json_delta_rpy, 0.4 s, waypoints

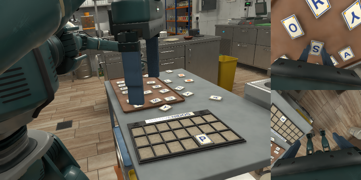R 412 -61 302, 0 0 -100, 0 -100 0, 110. L 159 691 21, -1 0 -100, -32 -95 1, 39. Base. Camera 488 -353 404, -29 89 -36, 96 28 -9

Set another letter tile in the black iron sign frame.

{"left": {"position": {"x": 10.1, "y": -9.7, "z": 24.5}, "rotation": {"roll": 0.1, "pitch": -0.1, "yaw": -1.0}, "grip": 0.01}, "base": {"forward": -0.1, "left": 0.2, "turn_left": 0.0}}
